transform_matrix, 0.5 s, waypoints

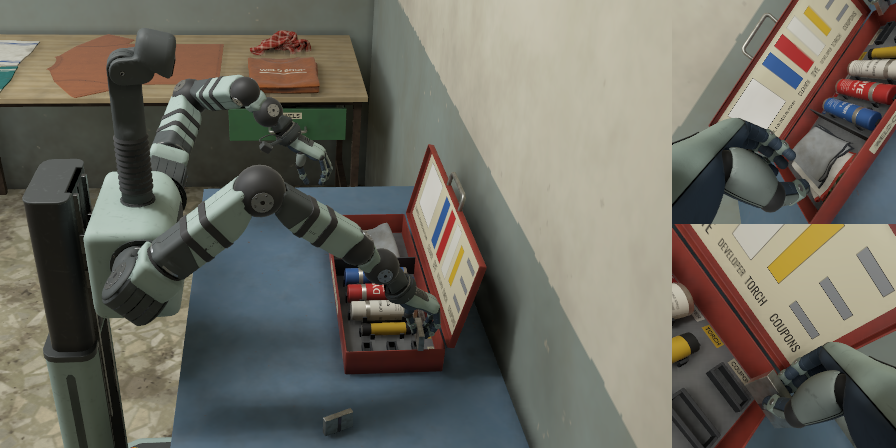R 623 -131 101, 0 1 -100, 99 12 0, 6, tips 13 30 104, 16 49 105, 3 48 105, -10 46 102. L 426 299 225, 9 -2 -100, -98 17 -9, 23, tips 13 -21 104, 18 -57 105, 3 -57 105, -11 -57 103. Base. Camera 316 -1406 1132, 8 85 -52, 100 -8 3
right matrix: -0.124 0.992 -0.003 0.623 0.992 0.124 0.008 -0.131 0.008 -0.002 -1.000 0.101; gripper: 0.006; thumb: 0.013 0.030 0.104; index: 0.016 0.049 0.105; middle: 0.003 0.048 0.105; ring: -0.010 0.046 0.102
left matrix: -0.174 -0.980 0.091 0.426 -0.985 0.173 -0.018 0.299 0.002 -0.093 -0.996 0.225; gripper: 0.023; thumb: 0.013 -0.021 0.104; index: 0.018 -0.057 0.105; middle: 0.003 -0.057 0.105; ring: -0.011 -0.057 0.103
base: 0.000 0.000 0.000

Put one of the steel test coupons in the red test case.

right matrix: -0.158 0.987 -0.003 0.627 0.987 0.158 0.011 -0.106 0.011 -0.001 -1.000 0.073; gripper: 0.000; thumb: 0.010 0.053 0.094; index: 0.016 0.034 0.098; middle: 0.004 0.040 0.101; ring: -0.010 0.044 0.101
left matrix: -0.174 -0.980 0.091 0.425 -0.985 0.173 -0.017 0.299 0.001 -0.093 -0.996 0.225; thumb: 0.013 -0.022 0.104; ring: -0.011 -0.058 0.103
